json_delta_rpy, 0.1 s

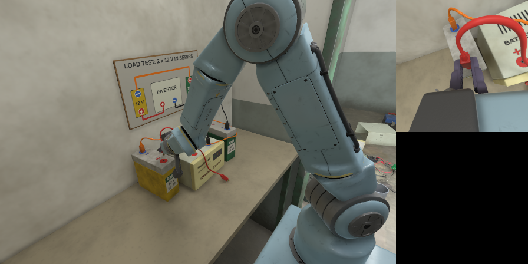R 573 102 231, 84 -8 -53, -11 -99 -3, 15. Base. Camera 66 428 576, 63 -64 -44, -73 -68 -6

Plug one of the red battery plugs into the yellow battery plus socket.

{"arm": {"position": {"x": 1.0, "y": -1.1, "z": 0.3}, "rotation": {"roll": -0.2, "pitch": -0.2, "yaw": 0.5}, "grip": 0.00}}
